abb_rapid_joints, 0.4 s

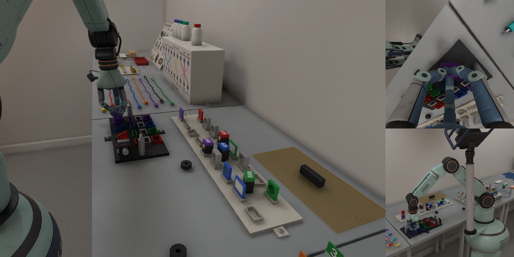R joints -63 37 97 -15 45 60, 231 460 53, 5 -5 -100, 97 23 3, 3, tips 0 -8 147, 7 4 147, -11 6 147. Torso joints 283. Base. Camera 185 -399 393, 32 84 -43, 94 -35 3
MoveAbsJ [-63.5,36.7,97.2,-14.7,45.3,60.5], vmax, fine, tool0;
g_MoveTo 3.0;
Set_thumb [0.0,-7.8,146.7];
Set_index [7.1,4.0,146.6];
Set_middle [-10.8,6.3,147.3];
Set_torso [282.9];
Set_base [0.0,0.0,0.0];

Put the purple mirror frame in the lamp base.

MoveAbsJ [-63.5,36.5,97.2,-14.7,45.5,60.4], vmax, fine, tool0;
g_MoveTo 10.4;
Set_thumb [0.0,-12.2,146.5];
Set_index [11.5,6.6,146.3];
Set_middle [-15.0,8.4,147.2];
